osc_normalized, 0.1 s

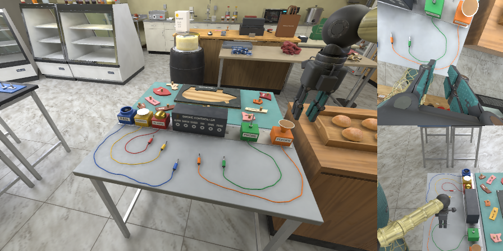R 656 -213 326, 0 0 -100, 1 -100 0, 31. Camera 134 21 615, 76 20 -61, 26 -97 0

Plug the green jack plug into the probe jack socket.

[-0.009, 0.124, -0.094, 0.000, 0.000, 0.000, 0.45]
